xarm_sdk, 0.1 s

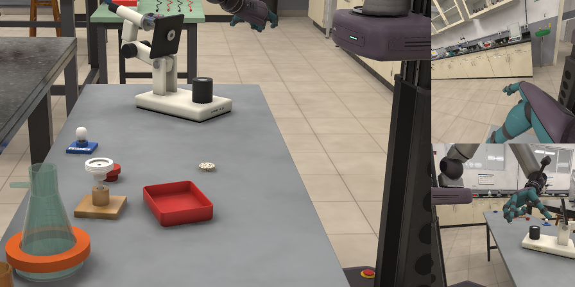R 250 -435 219, -16 -76 -63, -98 18 3, 96, tips 15 -12 123, 23 106 124, 6 106 125, -10 40 66, -21 39 60. Camera 786 1499 529, -20 -92 -33, -98 21 1
arm.set_servo_cartesian([249.8, -434.8, 218.9, 177.3, -51.1, -98.4])
arm.set_gripper_position(850)
arm.move_thumb(15.0, -12.3, 123.0)
arm.move_index(23.2, 105.5, 124.3)
arm.move_middle(6.1, 106.3, 125.3)
arm.move_ring(-9.7, 40.3, 66.4)
arm.move_little(-21.0, 38.9, 60.0)

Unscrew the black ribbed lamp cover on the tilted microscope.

arm.set_servo_cartesian([284.1, -434.1, 211.8, 175.0, -54.1, -84.0])
arm.move_thumb(14.9, -12.0, 123.1)
arm.move_index(22.6, 105.6, 124.3)
arm.move_middle(5.4, 106.3, 125.3)
arm.move_ring(-9.8, 40.5, 66.2)
arm.move_little(-20.5, 38.3, 60.5)
